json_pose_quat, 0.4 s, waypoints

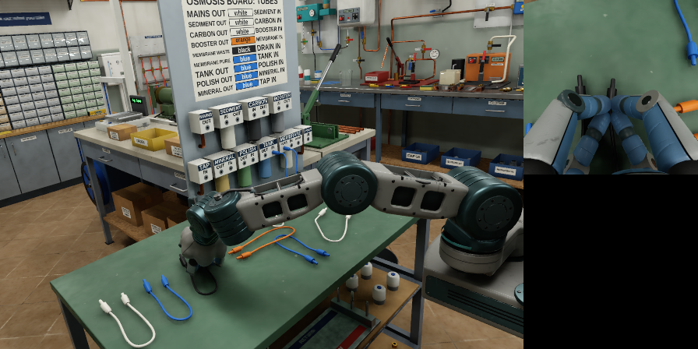R 601 455 22, 62 -24 -75, -75 -47 -47, 6, tips 0 -12 158, 13 0 158, 0 13 158, -14 0 158. Base. Camera -133 903 538, 69 -64 -34, -70 -71 -8
{"arm": {"position": [0.601, 0.455, 0.022], "rotation": [0.075, -0.784, 0.509, -0.348], "gripper": 0.006, "thumb": [0.000, -0.012, 0.158], "index": [0.013, 0.000, 0.158], "middle": [0.000, 0.013, 0.158], "ring": [-0.014, 0.000, 0.158]}, "base": [0.000, 0.000, 0.000]}

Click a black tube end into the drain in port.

{"arm": {"position": [0.599, 0.454, 0.021], "rotation": [0.071, -0.785, 0.509, -0.346], "gripper": 0.000, "thumb": [0.000, -0.004, 0.158], "index": [0.003, 0.000, 0.157], "middle": [0.000, 0.012, 0.157], "ring": [-0.013, 0.000, 0.158]}}
